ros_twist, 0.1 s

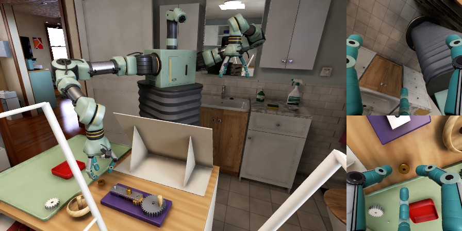R 300 -564 72, 0 0 -100, -41 -91 0, 47, tips 0 -32 146, 27 16 147, -27 16 146. L 358 134 406, 0 0 -100, 0 -100 0, 142, tips 0 82 147, 71 -41 147, -71 -41 147. Base. Camera 941 -725 526, -73 59 -34, 62 78 2

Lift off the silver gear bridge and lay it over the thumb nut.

right_twist: {linear: {x: 0.207, y: 0.046, z: 0.006}, angular: {x: 0.00, y: -0.01, z: -1.80}}
right_gripper: {position: 0.057}
right_thumb: {thumb_x: 0.000, thumb_y: 0.000, thumb_z: 0.000}
right_index: {index_x: 0.000, index_y: 0.000, index_z: 0.000}
right_middle: {middle_x: 0.000, middle_y: 0.000, middle_z: 0.000}
left_twist: {linear: {x: 0.000, y: 0.000, z: 0.000}, angular: {x: 0.00, y: 0.00, z: 0.00}}
left_gripper: {position: 0.142}
left_thumb: {thumb_x: 0.000, thumb_y: 0.000, thumb_z: 0.000}
left_index: {index_x: 0.000, index_y: 0.000, index_z: 0.000}
left_middle: {middle_x: 0.000, middle_y: 0.000, middle_z: 0.000}
cmd_vel: {linear: {x: 0.000, y: 0.000}, angular: {z: 0.00}}
